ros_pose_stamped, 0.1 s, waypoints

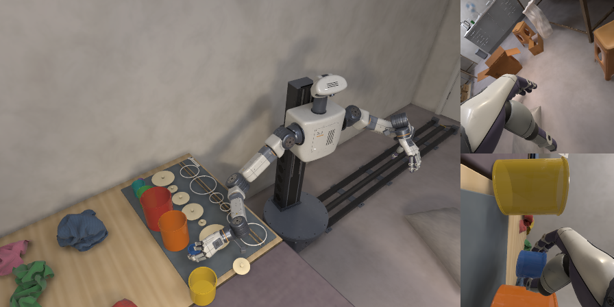R 363 -864 91, -56 -67 -48, 66 -72 23, 45, tips 15 12 124, 23 71 125, 6 74 125, -10 42 56, -22 42 51. L 441 250 189, 0 0 -100, -100 0 0, 96, tips 15 12 123, 21 -106 124, 4 -106 125, -13 -107 122, -28 -104 102. Base. Camera 1157 -1074 1253, -70 35 -62, 46 89 -2
right_pose: {position: {x: 0.3634, y: -0.8640, z: 0.0908}, orientation: {x: 0.822, y: 0.258, z: -0.429, w: 0.273}}
right_gripper: {position: 0.0450}
right_thumb: {thumb_x: 0.0147, thumb_y: 0.0125, thumb_z: 0.1243}
right_index: {index_x: 0.0235, index_y: 0.0714, index_z: 0.1253}
right_middle: {middle_x: 0.0064, middle_y: 0.0737, middle_z: 0.1253}
right_ring: {ring_x: -0.0099, ring_y: 0.0423, ring_z: 0.0560}
right_little: {little_x: -0.0219, little_y: 0.0423, little_z: 0.0508}
left_pose: {position: {x: 0.4407, y: 0.2500, z: 0.1890}, orientation: {x: -0.707, y: 0.707, z: 0.001, w: 0.000}}
left_gripper: {position: 0.0960}
left_thumb: {thumb_x: 0.0150, thumb_y: 0.0120, thumb_z: 0.1231}
left_index: {index_x: 0.0211, index_y: -0.1057, index_z: 0.1242}
left_middle: {middle_x: 0.0040, middle_y: -0.1062, middle_z: 0.1253}
left_ring: {ring_x: -0.0126, ring_y: -0.1069, ring_z: 0.1215}
left_little: {little_x: -0.0282, little_y: -0.1044, little_z: 0.1022}
base: {forward: 0.0000, left: 0.0000, turn_left: 0.000}

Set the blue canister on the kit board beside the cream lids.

right_pose: {position: {x: 0.3817, y: -0.8075, z: 0.0787}, orientation: {x: 0.819, y: 0.278, z: -0.418, w: 0.278}}
right_gripper: {position: 0.0301}
right_thumb: {thumb_x: 0.0151, thumb_y: 0.0233, thumb_z: 0.1233}
right_index: {index_x: 0.0230, index_y: 0.0640, index_z: 0.1236}
right_middle: {middle_x: 0.0061, middle_y: 0.0701, middle_z: 0.1239}
right_ring: {ring_x: -0.0094, ring_y: 0.0410, ring_z: 0.0570}
right_little: {little_x: -0.0216, little_y: 0.0423, little_z: 0.0507}
left_pose: {position: {x: 0.4405, y: 0.2501, z: 0.1886}, orientation: {x: -0.707, y: 0.707, z: 0.000, w: 0.000}}
base: {forward: 0.0001, left: 0.0001, turn_left: 0.000}
